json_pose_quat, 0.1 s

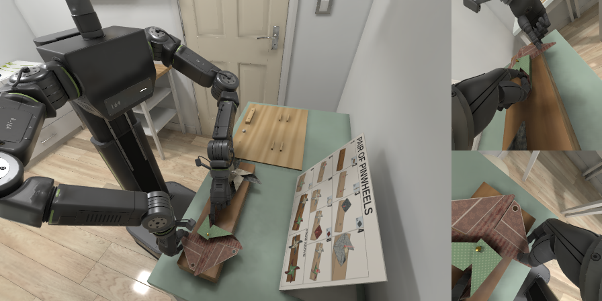R 484 -221 813, -5 60 -80, 6 -80 -60, 8, tips 13 25 105, 13 54 105, 5 37 63, -8 34 55, -18 33 50. L 510 -75 810, 2 -4 -100, -49 87 -4, 0, tips 28 -65 80, 24 -94 101, 5 -34 54, -8 -32 49, -18 -31 46. Base. Camera 782 -376 1438, -43 60 -67, 84 54 -6
{"right": {"position": [0.484, -0.221, 0.813], "rotation": [0.317, -0.948, -0.035, 0.015], "gripper": 0.008, "thumb": [0.013, 0.025, 0.105], "index": [0.013, 0.054, 0.105], "middle": [0.005, 0.037, 0.063], "ring": [-0.008, 0.034, 0.055], "little": [-0.018, 0.033, 0.050]}, "left": {"position": [0.510, -0.075, 0.810], "rotation": [0.003, -0.254, 0.967, -0.020], "gripper": 0.000, "thumb": [0.028, -0.065, 0.080], "index": [0.024, -0.094, 0.101], "middle": [0.005, -0.034, 0.054], "ring": [-0.008, -0.032, 0.049], "little": [-0.018, -0.031, 0.046]}, "base": [0.000, 0.000, 0.000]}

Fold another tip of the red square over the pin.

{"right": {"position": [0.486, -0.219, 0.824], "rotation": [0.318, -0.948, -0.034, 0.014], "thumb": [0.012, 0.025, 0.105], "index": [0.013, 0.053, 0.105], "middle": [0.005, 0.036, 0.062]}, "left": {"position": [0.510, -0.075, 0.807], "rotation": [0.002, -0.254, 0.967, -0.016], "thumb": [0.028, -0.066, 0.079], "index": [0.024, -0.093, 0.102], "ring": [-0.008, -0.031, 0.050]}}
